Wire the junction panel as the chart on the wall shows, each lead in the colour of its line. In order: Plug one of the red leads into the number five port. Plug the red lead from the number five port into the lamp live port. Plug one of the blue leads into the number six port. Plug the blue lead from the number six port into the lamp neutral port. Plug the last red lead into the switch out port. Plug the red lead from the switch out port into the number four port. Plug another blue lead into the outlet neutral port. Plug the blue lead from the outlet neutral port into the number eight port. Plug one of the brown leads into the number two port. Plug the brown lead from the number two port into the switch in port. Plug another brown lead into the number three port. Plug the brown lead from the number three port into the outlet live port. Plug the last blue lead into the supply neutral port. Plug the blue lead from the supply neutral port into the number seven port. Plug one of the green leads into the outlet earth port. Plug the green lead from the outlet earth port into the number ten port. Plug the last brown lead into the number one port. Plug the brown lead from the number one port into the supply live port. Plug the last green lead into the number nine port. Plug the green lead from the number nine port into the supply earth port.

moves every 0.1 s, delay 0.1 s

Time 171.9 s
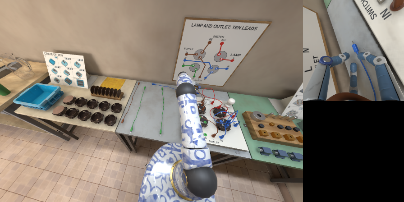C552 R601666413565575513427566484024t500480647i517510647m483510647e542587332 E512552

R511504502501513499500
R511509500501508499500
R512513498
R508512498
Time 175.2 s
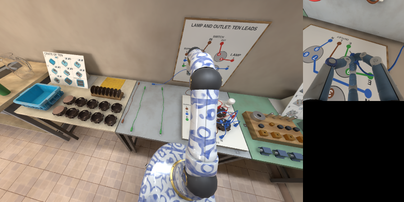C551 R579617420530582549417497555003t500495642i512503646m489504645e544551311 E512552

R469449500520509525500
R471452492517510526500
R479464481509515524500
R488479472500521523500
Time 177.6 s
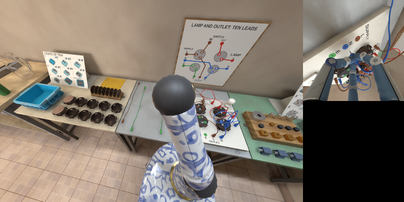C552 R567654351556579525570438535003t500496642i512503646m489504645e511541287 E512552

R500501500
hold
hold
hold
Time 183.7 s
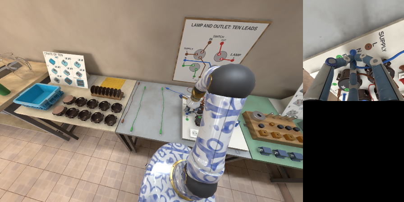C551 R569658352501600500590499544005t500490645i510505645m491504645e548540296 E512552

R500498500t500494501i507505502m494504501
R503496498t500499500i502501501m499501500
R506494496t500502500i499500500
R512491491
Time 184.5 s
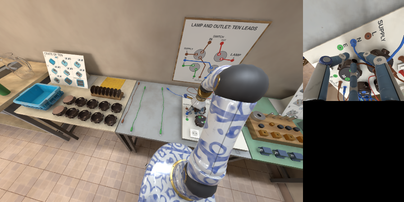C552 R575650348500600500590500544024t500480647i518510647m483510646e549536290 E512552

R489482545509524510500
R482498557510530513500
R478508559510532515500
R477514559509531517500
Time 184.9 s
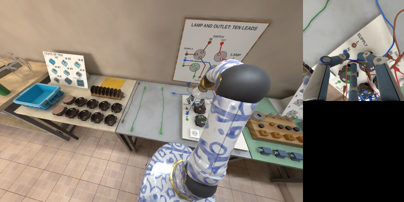C552 R572642364490599511598508516024t500480647i517510647m483510646e550538293 E512552

R477517560509530519500
R476519560508530521500
R477519558506530522500
R477520557505529523500
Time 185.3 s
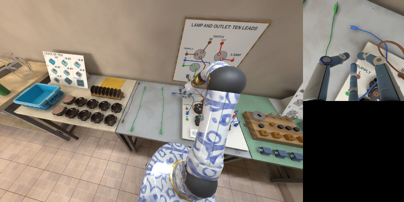C552 R562648390473592530590535474024t500480647i517510647m483511646e554548306 E512552

R477521557504527523500
R481522551503522520500
R483523542502516516500
R488522527502509509500
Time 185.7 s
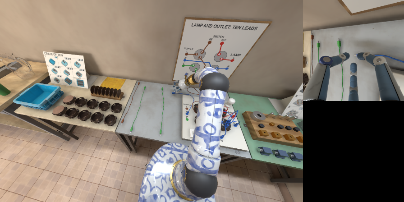C552 R552656414460580545559560446024t500480647i517510647m483510646e557563319 E512552

R494518513
R498511504502501501500
R499506501
R500502500
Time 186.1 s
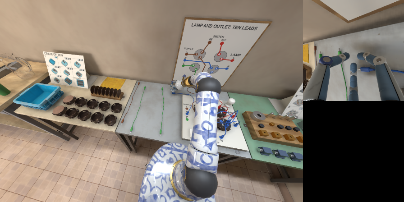C552 R549663421457575550549566443024t500480647i517510647m483510646e559572324 E512552

hold
R500500500
hold
R501499499500499500500
R505495496499496498500
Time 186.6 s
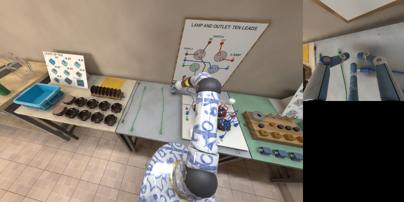C552 R549664421457575550549566443024t500480647i517510647m483510646e559572324 E512552

R509490492498492496500
R514487489496482493500
R517487487493473490500
R519494487492469491500
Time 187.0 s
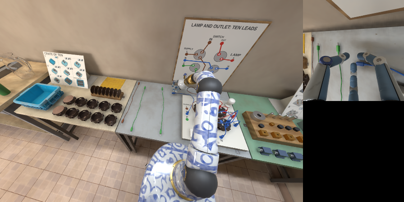C551 R554660417455580539565559452024t500480647i517510647m483510646e560572324 E512552

R518501488493469493500
R512507492495477496500
R505511496497486498500
R500509498498493499500
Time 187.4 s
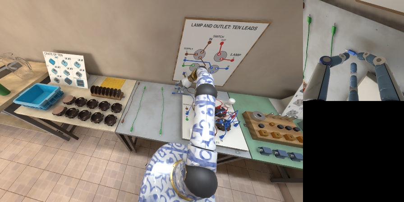C552 R560661412453587514584550476024t500480647i517510647m483510646e563585328 E512552

R500505499
hold
hold
hold
R496504501501500506500
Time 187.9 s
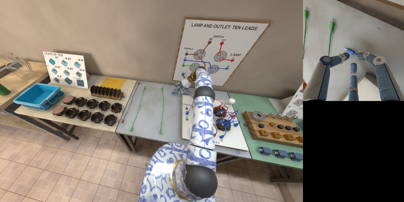C552 R560663412453587511585549479024t500480647i517510647m483510646e564590330 E512552

R493507502503500512500
R493508501504500514500
R492509499503500514500
R490512499502500509500
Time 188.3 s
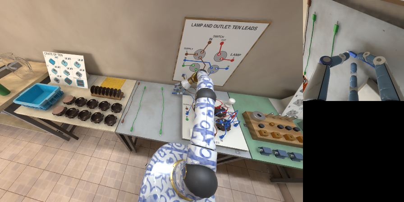C552 R557665412441580514577560481024t500480647i517510647m483510646e568594329 E512552

R489515500
R491511500
R496508500
R499504499
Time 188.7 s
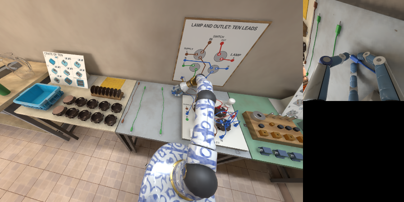C552 R553670412435575515572567482024t500480647i517510647m483510646e569597330 E512552

Ri501502501
hold
Ri501504501m499502502
Rt500503500i498502501m500501502
R499503500t500506500i496500501m505498501
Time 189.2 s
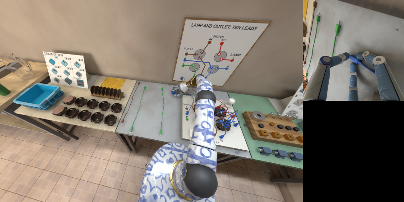C551 R553670412435575516572567482022t500480647i517508646m484508646e569597330 E512552

Rm504499501
Rt500506499i496499500m504499500
R500503500t500501500i499501500m502501500
Rt500505497i492498496m508498496
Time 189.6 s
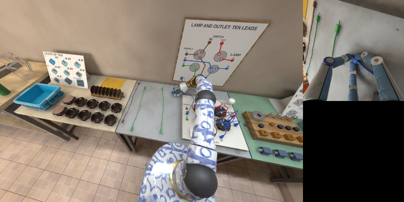C551 R553670412435575516572567482012t500487646i514505646m487505647e569597330 E512552

Rt500511493i484493490m516493490
R499501500t500518489i476489483m524489483
R500499500i476489484m524489483
R501498500t500514493m524490484
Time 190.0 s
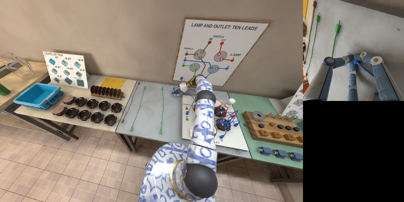C551 R553670412435574516572567482006t500492643i512503644m488503645e569597330 E512552

R501496500t500512494i476491485m525490484
R501492500t500510494i476491484m525490483
R500486500
R500476500
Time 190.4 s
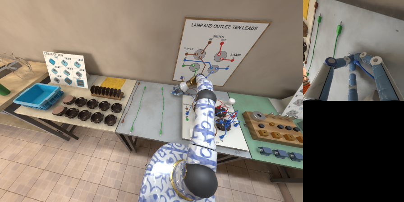C552 R553668412435575516572567482004t500494643i511503645m488503645e569596329 E512552

R501465499498500499500
R504453496493503496500t500509495i475491484m526491482
R509447490487506492500
R517448479483508490500
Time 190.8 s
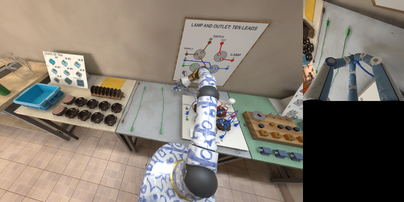C552 R554652411439578512574562475004t500494643i511503645m488503645e567588328 E512552

R526454470482508489500
R533462462483508488500
R536468458483509488500i474492483m527491482
R538470455483510487500
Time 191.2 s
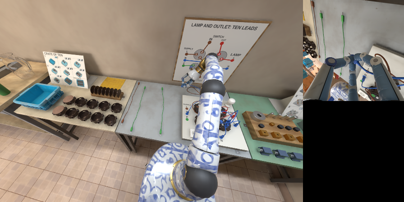C552 R566634397453588499578541453004t500494643i511503645m488503645e565575324 E512552

R538472455483509487500t500508496m527492481
R537472456483509486500m528492481
R538472456484510485500
R538472456485510485500t500507496
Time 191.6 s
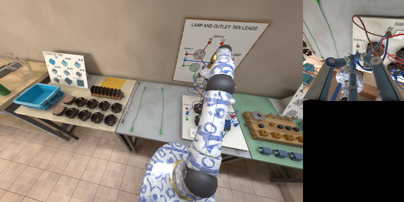C552 R583622378470594483575512435004t500494643i511504645m489504645e564564317 E512552

R537472456485509485500i473492482
R538473456485509484500
R538473455486510483500m528492480
R537472456487509483500
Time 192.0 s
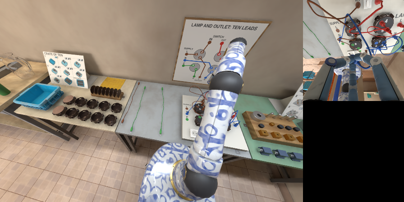C552 R599610359487593467564483425004t500494643i511504645m489504645e563557312 E512552

R537474456487509482500t500506496
R538485455488509481500t500506497
R536500458489509481500i472493481
R526526470489508481500t500512492i476489484m524489483
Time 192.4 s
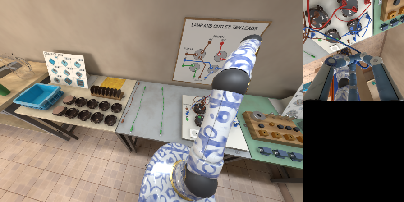C552 R616602339504588453545456422004t500494643i511504645m489504645e561551307 E512552

R514550485490507482500
R505562495493505487500
R502564498496502492500t500512493
R501558499
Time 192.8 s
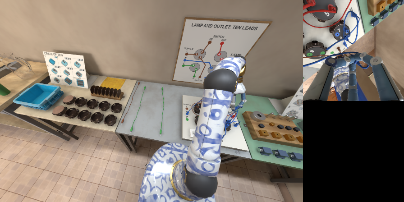C552 R622623333517579441526439425003t500495642i511503645m488503645e557554311 E512552

R500551500
R500536500m525489483
R500523500
R500512500
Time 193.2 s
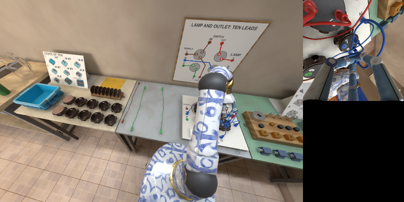C552 R622643333518578440525438426003t500495642i511503645m488503645e556561317 E512552

hold
R500501500
hold
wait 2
R499506499502496495500
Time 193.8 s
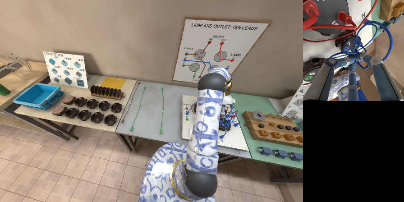C552 R622645333518578441525438426003t500495642i511503645m488503645e556562318 E512552

R497512498503492491500
R496510498502494493500
R499506499501498497500
R501506500
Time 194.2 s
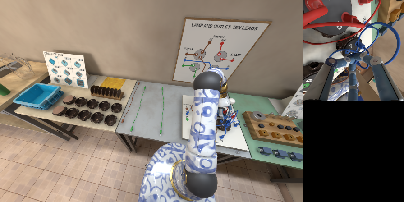C551 R621648332529578444526438426003t500495642i511503645m488503645e551560318 E512552

R500506500
R500504500
R500502500
hold
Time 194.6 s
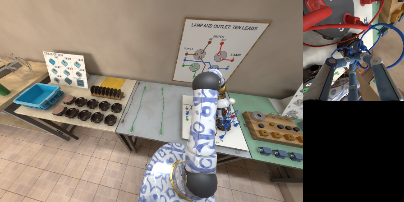C552 R621650332530578445525438426003t500495642i511503645m488503645e551561318 E512552

hold
R501502499
R501504499
R501505499
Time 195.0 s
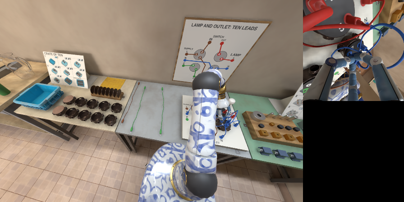C551 R621651332530578445525438426003t500495642i511504645m488504645e551561319 E512552

R501507499
R501509498
R501510498
R501511498
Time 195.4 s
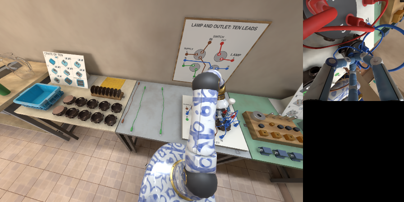C551 R621653332530578445525438426003t500496642i511504645m489504645e551562319 E512552

R501510498
hold
R502506497
hold
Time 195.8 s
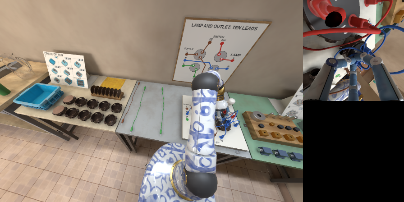C551 R621654333530578445525438426002t500497641i511504645m489505645e551563320 E512552

hold
R502505497t500506496i478490486m522488485
R502503497t500497501i489496494m512494493
R502502497t500487505i501503500m499502500
R501501498t500484505i506506501m494505501
R501501498t500483505i506507502m494506502
R501499499t500488503i506508502m495506501
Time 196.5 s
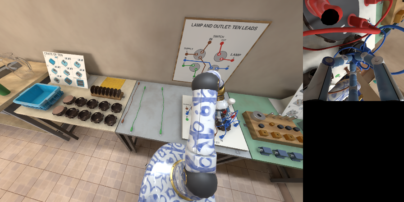C552 R621654332530578445525438426014t500487644i514506645m485507646e551563319 E512552

R500497502t500487504i505507502m498502501
R498494507t500488504i505506502
R495486514t500490504m501499500
R493476520t500498500i501502500m502498499
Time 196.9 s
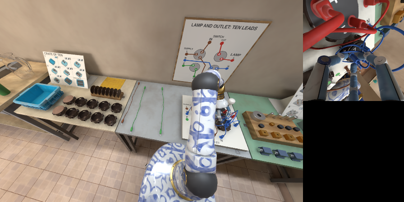C552 R620652334529578445525438426029t500475648i518511647m482511647e551562319 E512552

R495465516t500509497i493495497m507495497
R497456509t500515494i486490493m512493493
R498446505498496504500t500504498i498498499m502499499
R497439506496492508500t500499501i504501502m495503502
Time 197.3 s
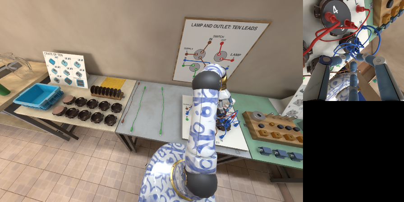C552 R619635340530578445526438426011t500484644i511507643m490506643e550559317 E512552

R498436506492485515500
R498436506489478521500i504502502
R496435506489475524500
R491441505489475524500
